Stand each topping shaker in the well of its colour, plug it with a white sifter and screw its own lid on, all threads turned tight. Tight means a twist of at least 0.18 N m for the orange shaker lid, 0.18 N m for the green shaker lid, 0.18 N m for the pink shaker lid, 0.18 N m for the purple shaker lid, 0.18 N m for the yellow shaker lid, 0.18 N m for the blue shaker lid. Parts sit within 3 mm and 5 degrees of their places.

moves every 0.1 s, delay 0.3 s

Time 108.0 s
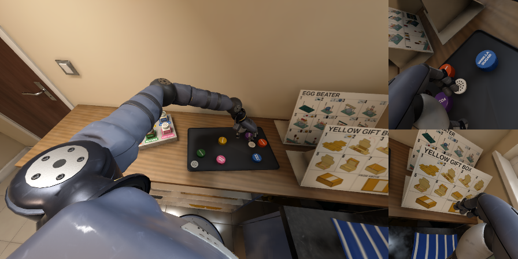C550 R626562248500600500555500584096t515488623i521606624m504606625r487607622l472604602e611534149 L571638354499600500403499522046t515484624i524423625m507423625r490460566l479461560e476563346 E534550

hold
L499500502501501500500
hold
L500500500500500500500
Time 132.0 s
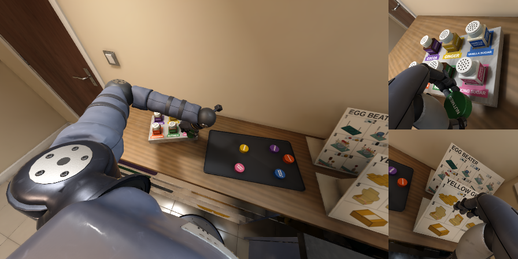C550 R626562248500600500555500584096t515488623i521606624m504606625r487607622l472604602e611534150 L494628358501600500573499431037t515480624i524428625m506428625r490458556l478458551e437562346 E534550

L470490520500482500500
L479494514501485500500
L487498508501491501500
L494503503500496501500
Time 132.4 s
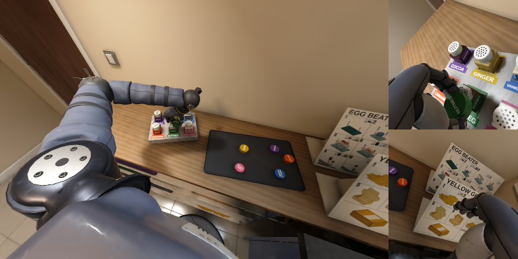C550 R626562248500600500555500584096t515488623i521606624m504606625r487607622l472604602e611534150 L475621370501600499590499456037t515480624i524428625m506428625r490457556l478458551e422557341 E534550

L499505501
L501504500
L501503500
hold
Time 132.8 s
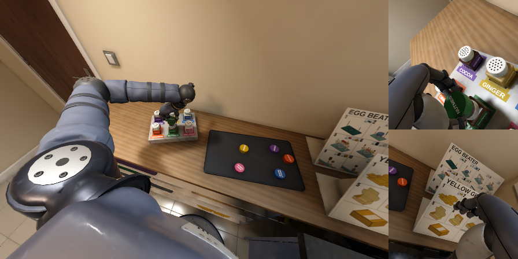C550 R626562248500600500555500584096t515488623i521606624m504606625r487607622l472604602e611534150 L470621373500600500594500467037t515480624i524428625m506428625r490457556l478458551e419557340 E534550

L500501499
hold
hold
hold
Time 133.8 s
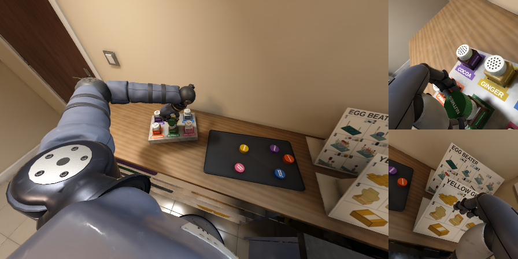C550 R626562248500600500555500584096t515488623i521606624m504606625r487607622l472604602e611534150 L470623373500600500594500467037t515480624i524428625m506428625r490457556l478458551e420557340 E534550

L500505500
L500506500
L499506500e501498501
L499505500
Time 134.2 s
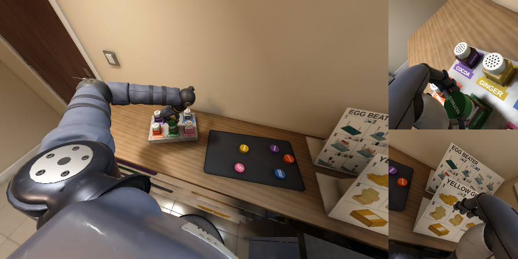C550 R626562248500600500555500584096t515488623i521606624m504606625r487607622l472604602e611534150 L470626373500600500594500467037t515480624i524428625m506428625r490457556l478458551e420558340 E534550

L500504500
hold
hold
hold
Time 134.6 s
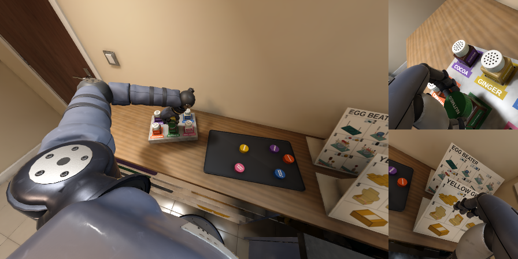C550 R626562248500600500555500584096t515488623i521606624m504606625r487607622l472604602e611534150 L469628373500600500594500467037t515480624i524428625m506428625r490457556l478458551e421558340 E534550

L500501500500515500500
L500501500500530500500
L499501500500541500500
L500501500500548500500
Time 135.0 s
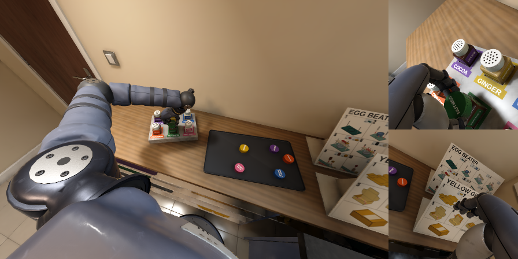C550 R626562248500600500555500584096t515488623i521606624m504606625r487607622l472604602e611534150 L469629373500600500593500464037t515480624i524428625m506428625r490457556l478458551e421558341 E534550

L500501500500551500500
L500501500500552499500
L500501500500552499500
L500501500500551500500
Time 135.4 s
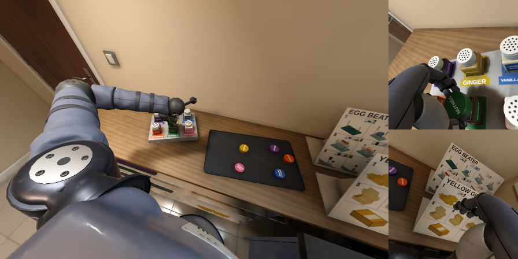C550 R626562248500600500555500584096t515488623i521606624m504606625r487607622l472604602e611534150 L470629373500600500553500415037t515480624i524428625m506428625r490457556l478458551e410556335 E534550

L500501500500546500500
L500502499500541499500
L499502499500537499500
L499501500499532500500
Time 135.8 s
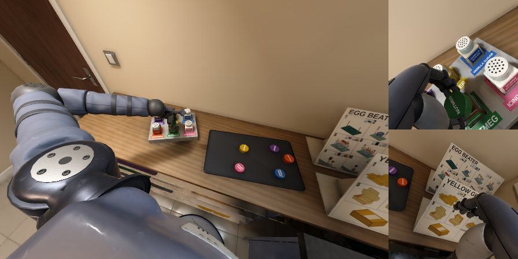C550 R626562248500600500555500584096t515488623i521606624m504606625r487607622l472604602e611534150 L470629373499600500479500402037t515480624i524428625m506428625r490457556l478458551e396551322 E534550

L500501500499528500500
L500502500500527500500
L499502500500527500500
L499501500500528500500
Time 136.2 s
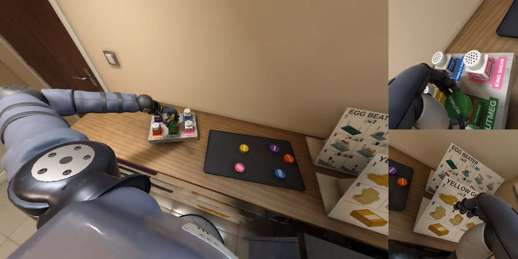C550 R626562248500600500555500584096t515488623i521606624m504606625r487607622l472604602e611534150 L470629373499600500432499427037t515480624i524428625m506428625r490457556l478458551e391549316 E534550

L499501500499528500500
L499502500499528500500
L499502500500534500500e512503515
L499501500500541500500
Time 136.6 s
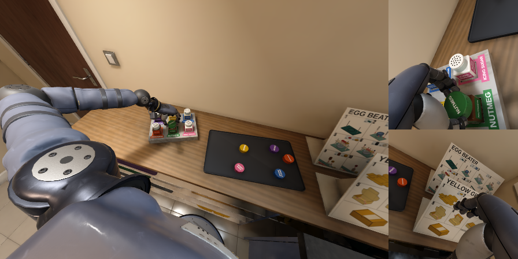C550 R626562248500600500555500584096t515488623i521606624m504606625r487607622l472604602e611534150 L469629373500600500408500460037t516480624i524428625m506428625r490457556l478458551e391549317 E534550

L500501500500546501500
L500502500500550501500e531505529
L499501500500540500500
L499501500500519500500
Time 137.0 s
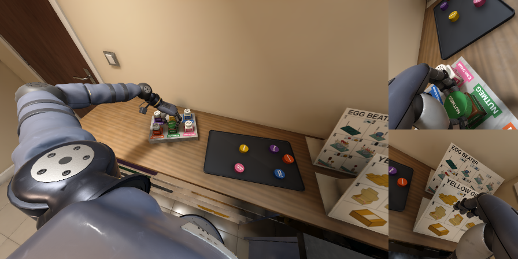C550 R626562248500600500555500584096t515488623i521606624m504606625r487607622l472604602e611533150 L470629373500600500401500513037t516480624i524428625m506428625r490457556l478458551e397552324 E534550

L499501500500505501500
hold
L499501500
Lt500486497i499507499m500507498
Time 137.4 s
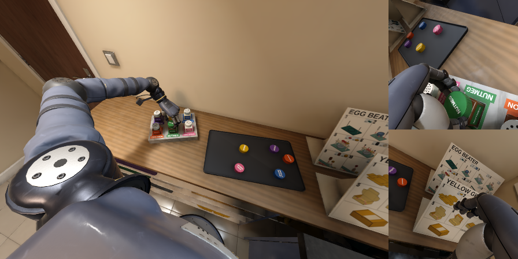C550 R626562248500600500555500584096t515488623i521606624m504606625r487607622l472604602e610534150 L469629373501600500417501555037t516480624i524428625m506428625r490457556l478458551e406553332 E534550

L499500500500500500500t501500500i500500501m500501500
Lt500501500i500499500m500499500
Lt500502500i500498500m500497500
L499500500500492500500t500503500i500497500m500496500
L499500500500479500500t500506500i500494500m500494500r500501502l500501501
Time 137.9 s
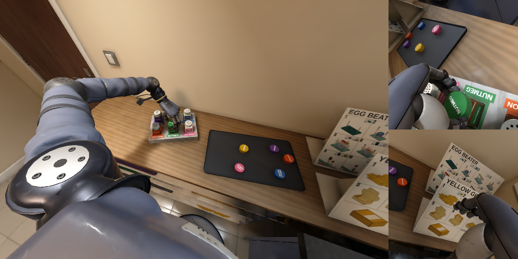C550 R626562248500600500555500584096t515488623i521606624m504606625r487607622l472604602e610534150 L469629373500600500417500556039t516481624i524427626m506427625r490457556l478458551e406553332 E534550

L499500499500465500500t500504500r501504503l501503503
L500500499500455500500i500497500r500501505l501502505
L500499499501455500500r500501504
L500499499501462500500r500499505l500500502
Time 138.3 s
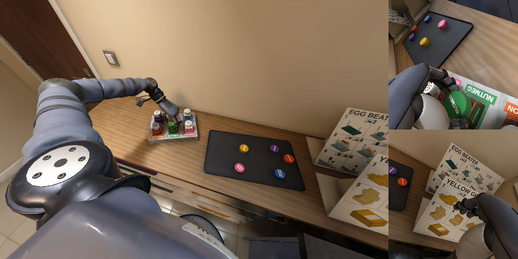C550 R626562248500600500555500584096t515488623i521606624m504606625r487607622l472604602e611534150 L469629373500600500410500543047t516485624i524423626m506423625r490457556l478458551e403553329 E534550

L501500500500467500500r500501505l500500503
L501500500500469500500t499499500
L501500500500471500500r500500502l500500503
L501500499500472499500r500500501
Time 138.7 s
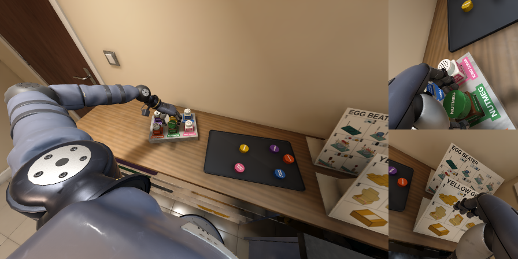C550 R626562248500600500555500584096t515488623i521606624m504606625r487607622l472604602e611534150 L469629373499600500402499481052t516487624i524420626m506420625r490459562l478461556e394550320 E534550

L500500500500472499500l501500501
L500500500500472500500l501500501
L501499501500470500500
L501499501500468500500
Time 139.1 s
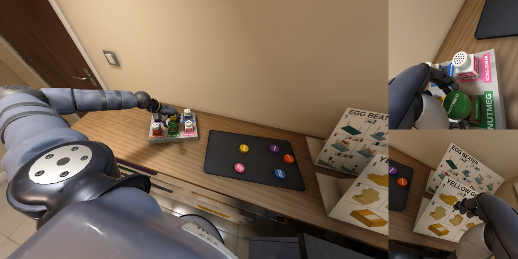C550 R626562248500600500555500584096t515488623i521606624m504606625r487607622l472604602e611534150 L469629372500600500420500440051t515486624i524420626m506420625r490460566l478461559e390549316 E534550

L501500501500465500500
L501500501501457500500
L501500501501451500500e526506529
L500500502500449500500
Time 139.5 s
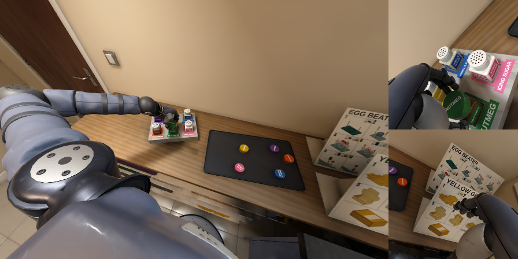C550 R626562248500600500555500584096t515488623i521606624m504606625r487607622l472604602e611534150 L470629372500600499454499411051t515486624i524420626m506420625r490460566l479461560e391550317 E534550

L500499503500448501500
L500501500499448501500
L500501500499448500500
L500500500499448500500
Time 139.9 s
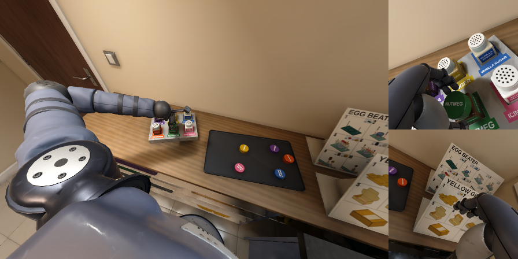C550 R626562248500600500555500584096t515488623i521606624m504606625r487607622l472604602e611534150 L470629373501600501521500402051t515486624i524420626m506420625r490460566l479461560e401552328 E534550

L500500499499454501500e531508516
L500500499499474501500
hold
hold
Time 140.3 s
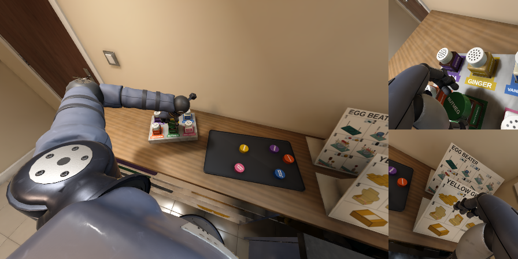C550 R626562248500600500555500584096t515488623i521606624m504606625r487607622l472604602e611534150 L470629373501600501584500446051t515486624i524420626m506420625r490460566l479461560e417558338 E534550

hold
hold
Lt500495500i499505500m500505500
hold
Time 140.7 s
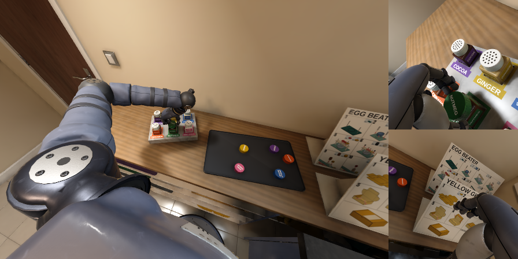C550 R626562248500600500555500584096t515488623i521606624m504606625r487607622l472604602e611534150 L470629373500600500594500467051t515486624i524420626m506420625r490460566l479461560e421558341 E534550

Lt500495500i500505500m500505500
L500500500t500496500i500506500m500505500
Lt500501500i500506500m500505500
Lt500499500i500502500m500501500
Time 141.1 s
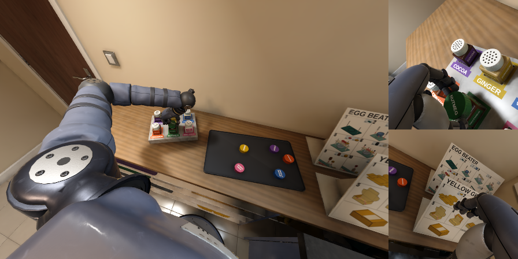C550 R626562248500600500555500584096t515488623i521606624m504606625r487607622l472604602e611534150 L470629373500600500594500467044t515483624i524423626m506423625r490460566l479461560e421558341 E534550

Lt501487498i499505499m500505499r500500498l500500499
Lt502475494i499510497m500509497r500500497l500500497
L501500500500504500500t503470491i499514496m500513495l501500497
L500500500500517500500t502472492r500500497
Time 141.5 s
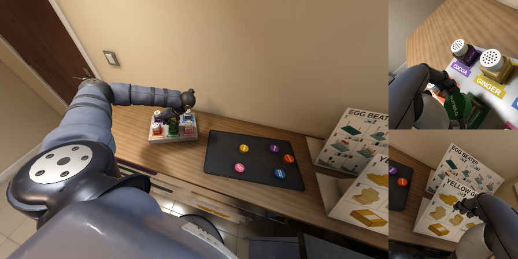C550 R626562248500600500555500584096t515488623i521606624m504606625r487607622l472604602e611534150 L470629373500600500594500467041t515483624i524428626m506427626r490460566l479461560e421558341 E534550

L500500500500531499500t502472492i498516496m499515495r500500497l501499498
L500500499500542499500l500500498
L500500499500549500500r500500497l500500498
L500500499500551500500l500500498
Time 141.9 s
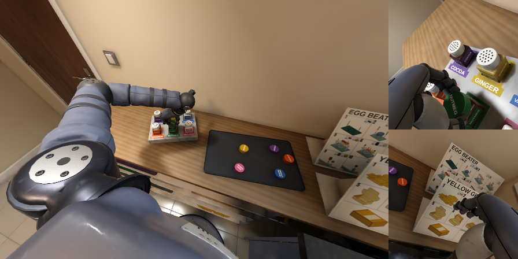C550 R626562248500600500555500584096t515488623i521606624m504606625r487607622l472604602e611534150 L470629373500600500590500456037t515479624i524428625m507427625r490460563l479461557e419558340 E534550

L500500499500551500500r500499497l500499498
L500500499500551500500
L499500499500550499500r500499498l500499498
L499500499500545499500
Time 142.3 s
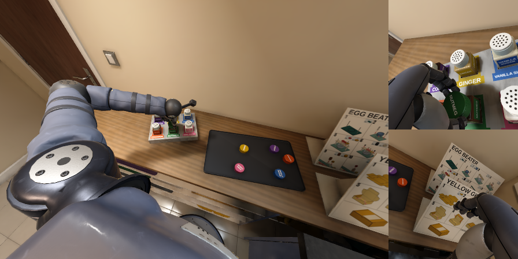C550 R626562248500600500555500584096t515488623i521606624m504606625r487607622l472604602e611534150 L470629373500600499540499409037t515480624i524428625m505427625r490460560l479460554e406555331 E534550

L499501499500540499500
L499501500500536499500r499499499l500499499
L499501500499531499500
L499501500500528500500
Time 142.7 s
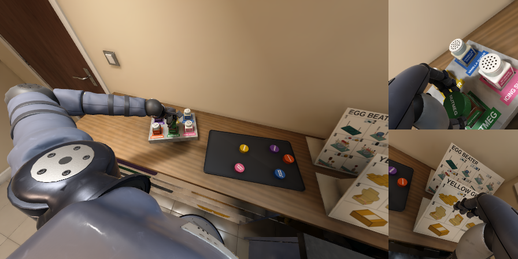C550 R626562248500600500555500584096t515488623i521606624m504606625r487607622l472604602e611534150 L470629372500600500468500405037t515480624i524428625m505427625r490459557l478459552e393550319 E534550

L499500500500527500500r500498499
L499500500500527500500
L499501500500527500500
L499500500500527500500
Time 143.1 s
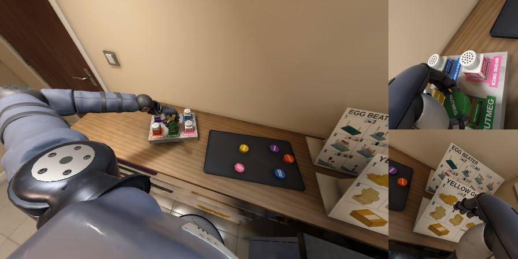C550 R626562248500600500555500584096t515488623i521606624m504606625r487607622l472604602e611534150 L470629372500600500427500432037t515480624i524428625m505427625r490458556l478458551e390549316 E534550

L499500500500529500500
L500501501500535500500
L500500501500541500500e519504522
L500500501500546500500
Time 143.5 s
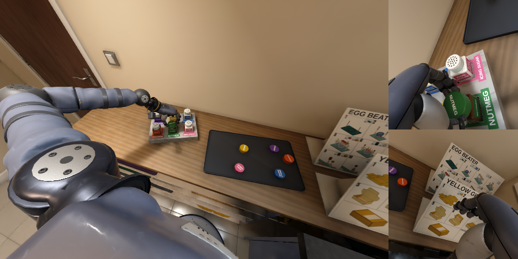C550 R626562248500600500555500584096t515488623i521606624m504606625r487607622l472604602e611534150 L469629373500600500406500466037t515480624i524428625m505427625r490457556l478458551e392550318 E534550

L500500501500550500500
L500500500500538500500e525505521
L500500500500517500500
hold
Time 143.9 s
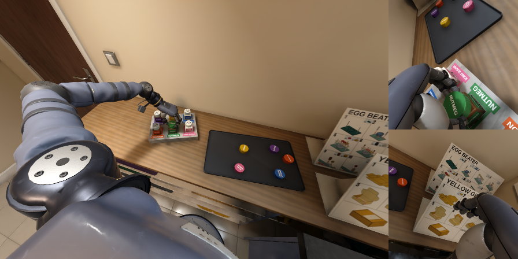C550 R626562248500600500555500584096t515488623i521606624m504606625r487607622l472604602e611533150 L469630373500600500403500525037t515480624i524428625m505427625r490457556l478458551e400552327 E534550

L500500499500501500500t501471492
hold
Lt500473492i498514497m501513496
Lt500487498i499507499m500507499
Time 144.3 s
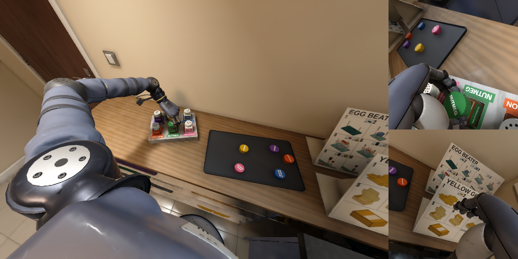C550 R626562248500600500555500584096t515488623i521606624m504606625r487607622l472604602e610533150 L469629373500600500417501556037t515480624i524428625m505427625r490457556l478458551e406553332 E534550

L500500500t501500500i500499500m499500500
L500501500t501502500i500498500m499499500
Lt501502500i500497500m500497500
L500501500500491500500t500503500i500497500m500496500
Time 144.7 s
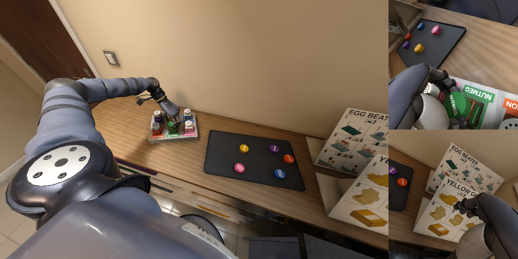C550 R626562248500600500555500584096t515488623i521606624m504606625r487607622l472604602e611534150 L469629373500600500417501556038t515480624i524428625m506427625r490457556l478458551e407553332 E534550

L500500500500477500500t500506500i500495500m500494500r500502502l500501502
L500500499500464500500t500504500m501497500r500501504l500501503
L499499499500454500500t500502500r500502507l501502506
L499499499500455500500l501501504
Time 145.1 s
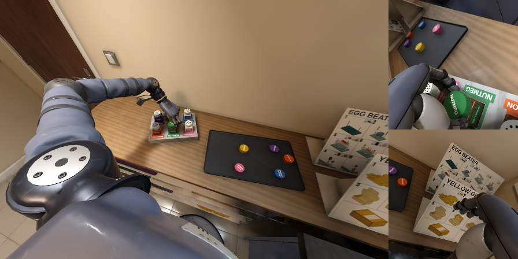C550 R626562248500600500555500584096t515488623i521606624m504606625r487607622l472604602e611534150 L469630373500600500414500552044t516483624i524425626m505424626r490457556l478458551e405553331 E534550

L500500499500463500500r500500504l500500503
L501500500500468500500r500500502l500500502
L501500500500470500500r500500502
L501500500500472500500
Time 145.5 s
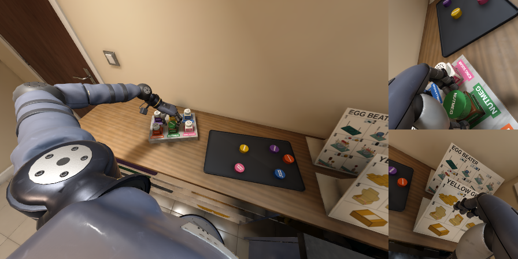C550 R626562248500600500555500584096t515488623i521606624m504606625r487607622l472604602e611534150 L469630373500600499400500493051t515487624i524421625m506420626r490459562l478460556e395551322 E534550

L501500500500473500500r500500502l501500501
L500499500500473500500r500501501
L500500500500472500500r500501501
L500500500500470500500l500501501
